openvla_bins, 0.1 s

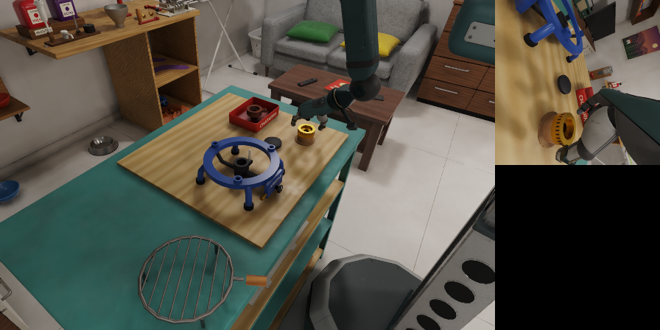R 193 -128 980, 2 38 92, -98 -17 9, 48, tips 15 4 125, 16 90 126, 6 44 74. Camera 605, 2 -76 -65

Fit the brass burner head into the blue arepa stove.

128 131 131 128 128 128 107 128 132 128 128 124 128 128 128 128
